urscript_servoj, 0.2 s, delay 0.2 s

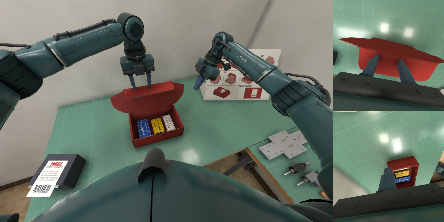R joints 72 31 -59 63 -94 96 -73, 572 -191 182, -8 33 -94, -98 -22 1, 0. L joints 92 18 -84 75 90 -97 70, 527 63 239, 0 0 -100, 21 -98 0, 51. Torso joints 424. Base. Head -5 49. Camera 107 -7 550, 66 -5 -75, -8 -100 0
servoj([1.2634, 0.5382, -1.0373, 1.1026, -1.6377, 1.6827, -1.2810]) # right
rq_move(255) # right
servoj([1.5997, 0.3104, -1.4606, 1.3164, 1.5704, -1.6892, 1.2159]) # left
rq_move(137) # left
set_torso([0.424])
set_base([0.000, 0.000, 0.0000])
set_head([-0.0815, 0.8499])

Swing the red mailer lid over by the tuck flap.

servoj([1.2646, 0.5351, -1.0379, 1.0963, -1.6380, 1.6832, -1.2838]) # right
rq_move(247) # right
servoj([1.5812, 0.3641, -1.4761, 1.5307, 1.5732, -1.6644, 1.3756]) # left
set_base([0.000, 0.000, -0.0002])
set_head([-0.0804, 0.8499])
